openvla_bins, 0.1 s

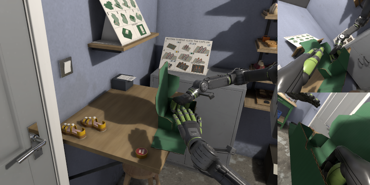R 198 129 1148, -36 92 14, -75 -19 -63, 0, tips 21 44 80, 17 49 125, 6 44 74, -10 41 66, -22 39 60. L 200 172 887, -5 37 93, 5 93 -37, 30, tips 55 -104 75, 27 -143 97, 5 -154 102, -17 -144 98, -40 -122 86. Base. Camera 1515, 1 -91 -41

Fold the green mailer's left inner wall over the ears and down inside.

128 128 128 128 128 128 0 128 128 128 128 129 128 128 128 128 128 128 128 128 128 128 135 141 124 121 118 121 79 128 128 128 128 128 128 128 128 128 128 128 128 128 128 128 128 128 128
